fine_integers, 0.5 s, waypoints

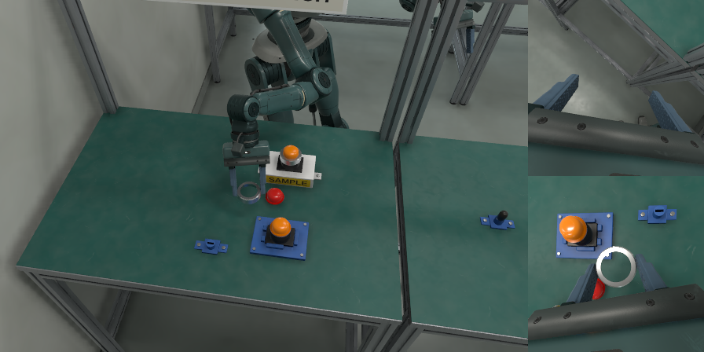R 411 -576 99, 40 -29 -87, -58 -81 0, 59. L 448 237 150, 49 -18 -85, -35 -94 0, 110. Base. Camera 928 -959 943, -48 40 -78, 65 76 -1
41080,-57590,9895,27525,-8880,7266,5905,44843,23709,14970,28876,-5137,8106,11000,0,0,0

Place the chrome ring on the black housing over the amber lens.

49406,-56587,10071,28435,-6815,7579,5406,44847,23710,14953,28875,-5137,8101,11000,-3,-1,0
